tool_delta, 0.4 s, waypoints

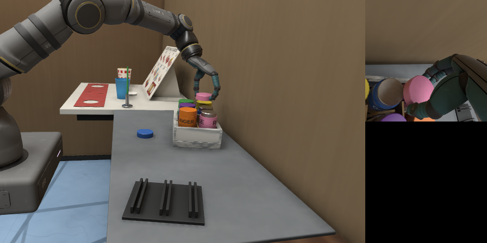R 79 147 786, -1 100 0, 78 0 -62, 44, tips 12 10 105, 18 67 105, 3 67 105. Base. Camera 293, 2 29 96, 100 -7 0

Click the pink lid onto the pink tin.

R486530520500500509485t502531492i499479496m500489498 B500500500
